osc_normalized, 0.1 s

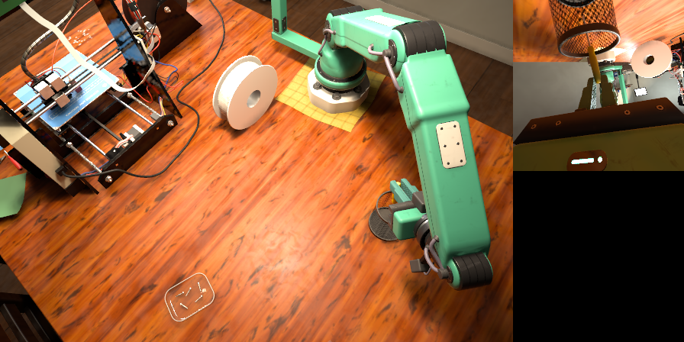R 265 305 150, -58 -67 -46, 76 -66 0, 11. Camera 665 342 804, -34 -38 -86, -64 76 -9

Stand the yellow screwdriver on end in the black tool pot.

[0.004, 0.004, -0.055, -0.018, 0.016, -0.001, 1.00]
